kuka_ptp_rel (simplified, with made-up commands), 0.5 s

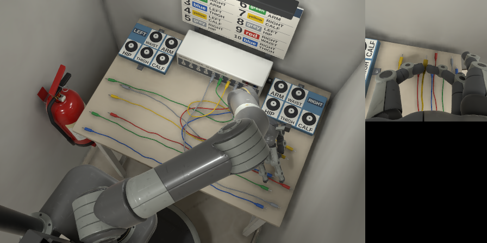R joints 41 62 33 101 108 -79 62, 557 -321 109, -7 -66 -74, -97 -13 21, 3, tips 0 -16 160, 30 94 177, 0 10 159, -30 97 175. Torso joints 946. Base. Camera 61 -271 1470, 29 21 -93, 52 -85 -3

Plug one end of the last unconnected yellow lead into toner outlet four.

PTP_REL {A1 1.58, A2 -6.19, A3 6.52, A4 12.45, A5 -13.10, A6 4.32, A7 -13.20}
GRIP(0.0)
SET_ring({ring_x 0.0, ring_y -1.2, ring_z -0.1})
